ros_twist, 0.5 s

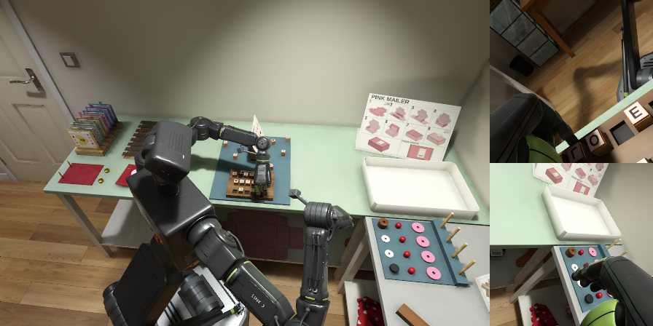R 360 -375 291, 0 0 -100, 100 0 0, 96, tips 15 -12 123, 21 106 124, 4 106 125, -13 107 122, -28 104 102. L 422 27 53, 1 -3 -100, 70 71 -2, 9, tips 15 -30 124, 16 -63 125, 7 -45 62, -10 -43 56, -22 -42 51. Base. Camera -138 -607 1107, 42 55 -72, 78 -62 -2

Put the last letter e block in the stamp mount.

right_twist: {linear: {x: 0.000, y: 0.000, z: 0.000}, angular: {x: 0.00, y: 0.00, z: 0.00}}
right_gripper: {position: 0.096}
right_thumb: {thumb_x: 0.000, thumb_y: 0.000, thumb_z: 0.000}
right_index: {index_x: 0.000, index_y: 0.000, index_z: 0.000}
right_middle: {middle_x: 0.000, middle_y: 0.000, middle_z: 0.000}
right_ring: {ring_x: 0.000, ring_y: 0.000, ring_z: 0.000}
right_little: {little_x: 0.000, little_y: 0.000, little_z: 0.000}
left_twist: {linear: {x: 0.000, y: 0.000, z: 0.003}, angular: {x: 0.00, y: 0.00, z: 0.00}}
left_gripper: {position: 0.014}
left_thumb: {thumb_x: 0.000, thumb_y: 0.004, thumb_z: 0.000}
left_index: {index_x: 0.000, index_y: -0.007, index_z: 0.000}
left_middle: {middle_x: 0.000, middle_y: 0.002, middle_z: 0.012}
left_ring: {ring_x: 0.001, ring_y: 0.002, ring_z: 0.011}
left_little: {little_x: 0.000, little_y: 0.003, little_z: 0.008}
cmd_vel: {linear: {x: 0.000, y: 0.000}, angular: {z: 0.000}}
